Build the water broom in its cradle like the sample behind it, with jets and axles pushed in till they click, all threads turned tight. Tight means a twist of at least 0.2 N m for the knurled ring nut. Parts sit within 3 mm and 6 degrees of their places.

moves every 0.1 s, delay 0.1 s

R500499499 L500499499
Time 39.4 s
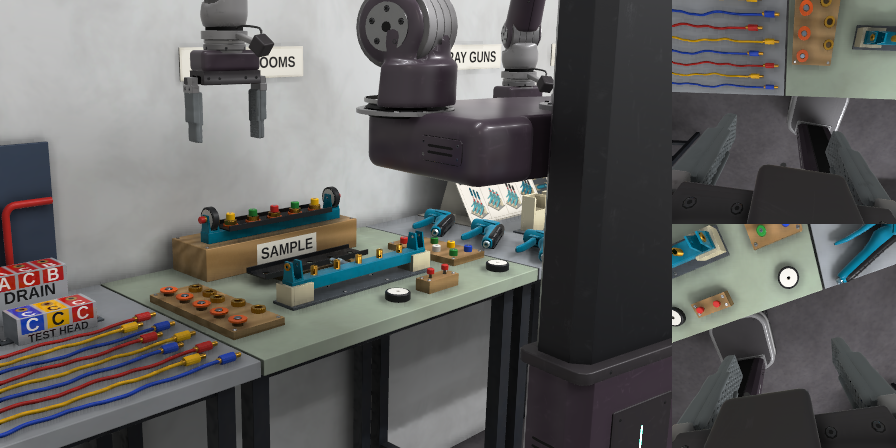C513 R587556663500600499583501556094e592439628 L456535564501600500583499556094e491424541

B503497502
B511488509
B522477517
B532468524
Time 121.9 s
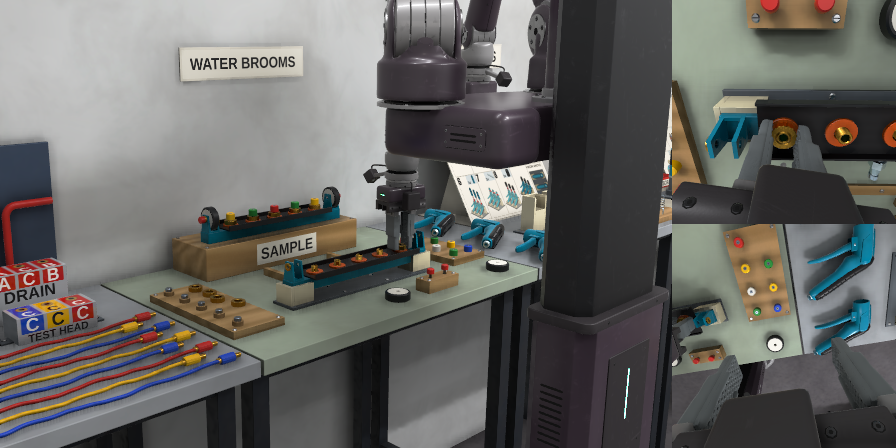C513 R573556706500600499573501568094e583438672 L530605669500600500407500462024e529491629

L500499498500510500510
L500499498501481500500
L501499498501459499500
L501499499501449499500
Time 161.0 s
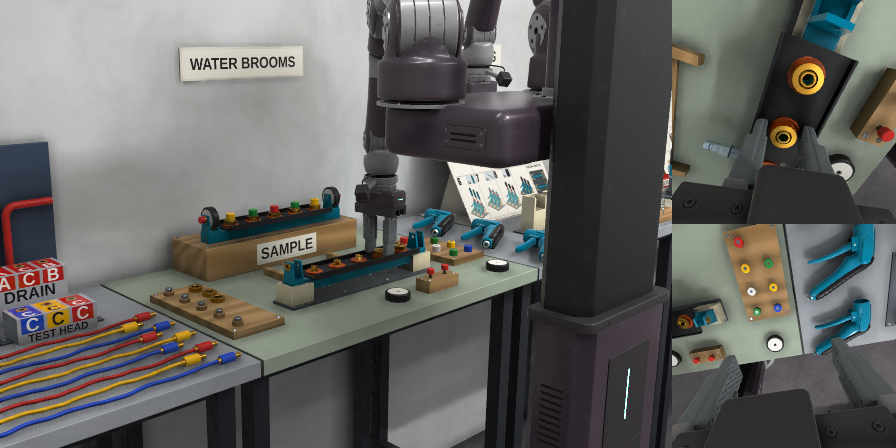C513 R573556706500600499573501568094e583438672 L519606658500600499579500438034e522487627

L500495499
L500486499
L492481494501496500504
L478483485501488500500
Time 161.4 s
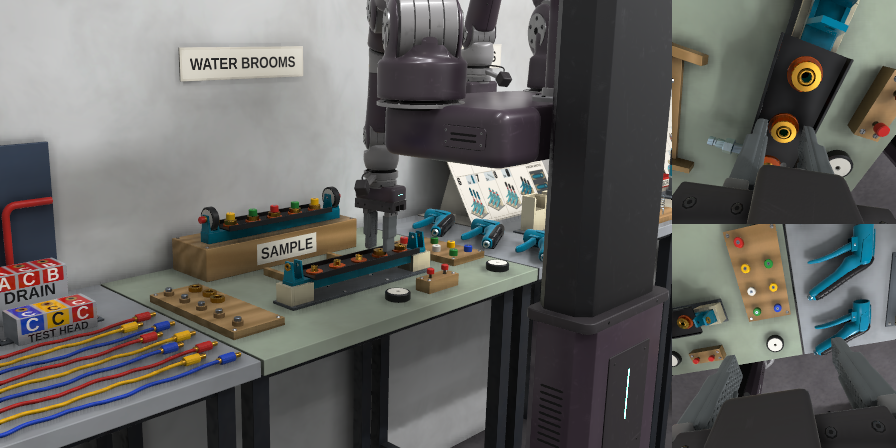C513 R573556706500600499573501568094e583438672 L518601658500600500580500440034e521482626

L465490477500481500500
L457497472499477500500
L454502471500475500500
L453503470500474500500
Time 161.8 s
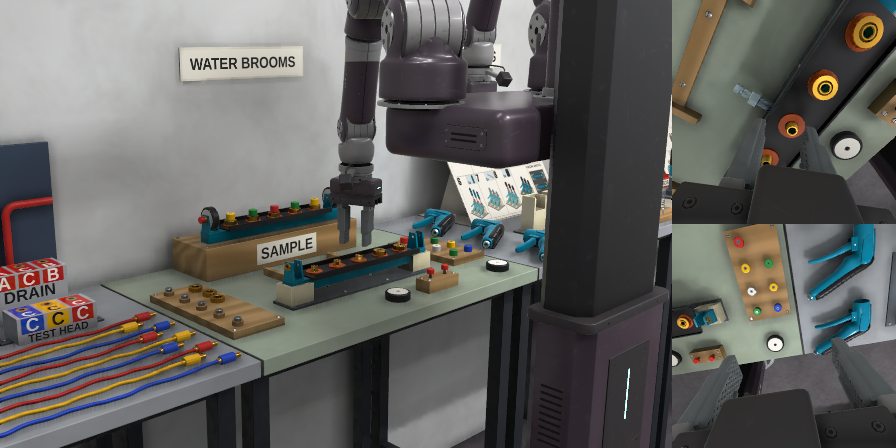C513 R573556706500600499573501568094e583438672 L501599647501600500594500467038e509478621

L453503470500475501500
L453503469500475501500
L453503470500475501500
L452502470500475500500
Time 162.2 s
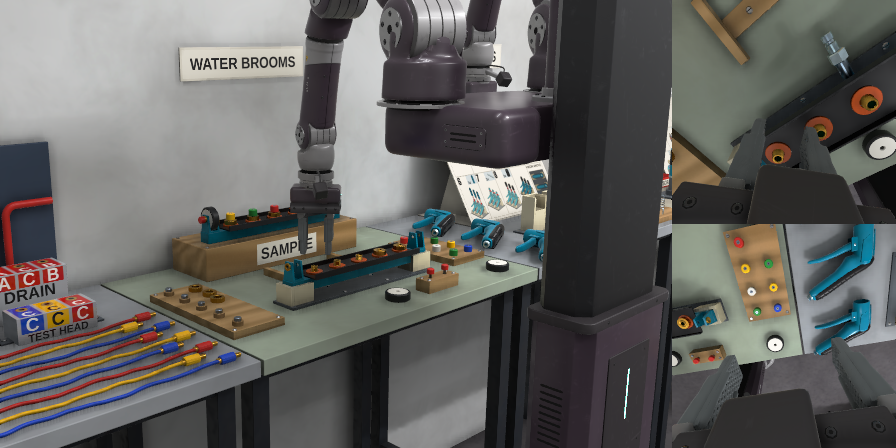C513 R573556706500600499573501568094e583438672 L482601636500600501600500503038e494479614

L452503470500475500500
L452503470500474501500
L452503470499474501500
L452503470499475500500
